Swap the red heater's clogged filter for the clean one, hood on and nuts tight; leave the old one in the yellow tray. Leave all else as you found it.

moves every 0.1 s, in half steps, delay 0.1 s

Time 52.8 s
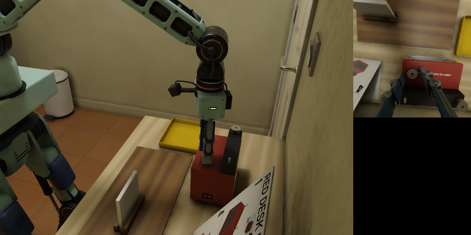C532 R518622410500600500510500600042e441513424

R507464507500596500500
R517472515500596500500
R521480523500596500500
R527492529500596500500
R531498534500596500500
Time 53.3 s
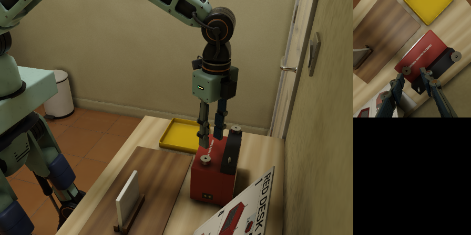C532 R523616414500600500585500552042e444513434

R534502536500596500500
R534502536500596500500
R536502537500598500500
R536502537500596500500
R534502536500596500500
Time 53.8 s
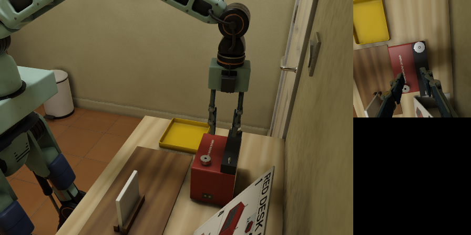C532 R533616424499600500593501464042e451522444

R533502535501594498500
R532502532499586497500
R527502529500578500500
R523502524500566500500
R519502519500554500500
